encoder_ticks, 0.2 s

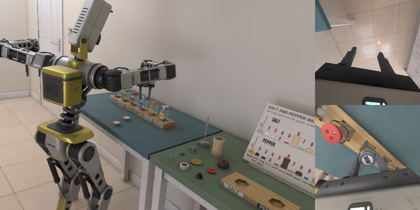R joints 100 34 -101 93 -82 84 24, 474 -140 122, 0 0 -100, 55 -83 0, 45. L joints 68 117 -68 99 -80 90 -148, 215 594 163, 0 0 -100, -74 67 0, 63. Torso joints 422. Base. Camera -984 -1035 644, 83 45 -32, 50 -86 10
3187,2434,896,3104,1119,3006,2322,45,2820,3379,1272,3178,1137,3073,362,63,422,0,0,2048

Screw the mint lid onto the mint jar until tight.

3189,2437,889,3105,1120,2999,2609,35,2820,3379,1273,3178,1137,3074,363,63,422,0,0,2048
